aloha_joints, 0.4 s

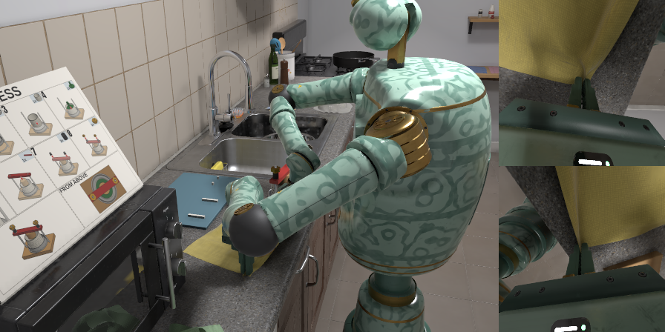R joints 84 18 -118 126 85 -91 72, 274 -66 21, 12 -3 -99, 94 -32 12, 2. L joints 71 37 -97 112 93 -94 0, 369 139 13, 1 1 -100, -95 30 -1, 4. Torso joints 429. Base. Camera 128 1126 726, 20 -90 -39, -98 -21 -4
[1.236, 0.649, -1.687, 1.961, 1.619, -1.648, -0.008, 0.04, 1.458, 0.316, -2.052, 2.203, 1.483, -1.596, 1.258, 0.02, 0.429, 0.000, 0.000, 0.000]

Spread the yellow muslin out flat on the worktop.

[1.230, 0.661, -1.691, 1.981, 1.609, -1.646, 0.002, 0.17, 1.455, 0.318, -2.052, 2.200, 1.482, -1.592, 1.251, 0.00, 0.429, 0.000, 0.000, 0.000]
